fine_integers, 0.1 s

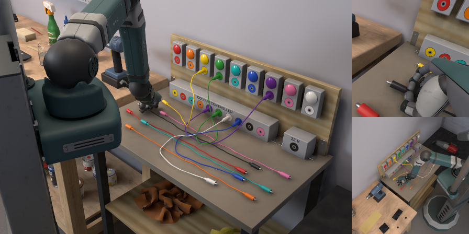R 398 476 862, -16 39 -91, 93 38 0, 0, tips 18 37 105, 21 53 107, 6 43 70. Base. Camera -62 -852 1656, 35 79 -51, 91 -41 -1
39769,47628,86161,-15374,-22928,-3456,0,1802,3719,10500,2087,5310,10672,644,4329,7036,0,0,0

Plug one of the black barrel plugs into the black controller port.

39436,47552,88102,-15374,-22927,-3458,34,1794,4065,10399,1981,4934,10567,650,4329,6737,-3,1,0
